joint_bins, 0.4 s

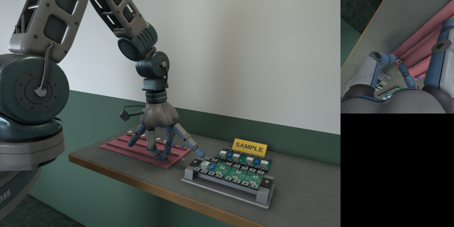R joints -3 -44 19 125 7 31 -13, 481 234 37, 13 0 -99, 55 83 7, 18, tips 0 -19 157, 124 0 138, 0 18 157, -124 0 138. Torso joints 557. Base. Camera 455 -417 341, 6 96 -27, 100 -6 3

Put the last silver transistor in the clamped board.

128 128 129 128 128 127 128 18 128 130 127 126 128 129 128 126 127 129 128 130 128 128 128 128
